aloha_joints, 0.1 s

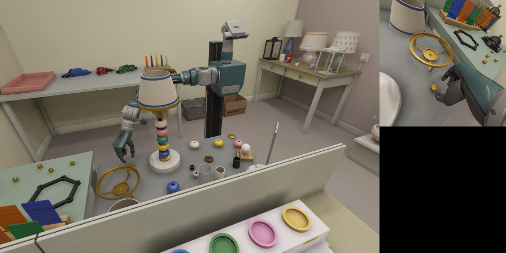R joints 88 96 -100 73 80 -42 37, 428 -702 51, 13 11 -98, 64 -77 0, 21, tips 15 22 124, 15 72 125, 6 43 74, -10 40 66, -21 39 60. Torso joints 527. Base. Camera 1196 -613 659, -82 25 -52, 30 95 -1
[1.532, 1.682, -1.738, 1.282, 1.405, -0.730, 0.645, 0.22, 0.015, 0.022, 0.124, 0.015, 0.072, 0.125, 0.006, 0.043, 0.074, -0.010, 0.040, 0.066, -0.021, 0.039, 0.060, 0.527, 0.000, 0.000, 0.000]

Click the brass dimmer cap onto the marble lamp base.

[1.517, 1.671, -1.754, 1.280, 1.402, -0.703, 0.665, 0.22, 0.015, 0.022, 0.124, 0.015, 0.072, 0.125, 0.006, 0.043, 0.074, -0.010, 0.040, 0.067, -0.021, 0.039, 0.060, 0.527, 0.000, 0.000, 0.000]
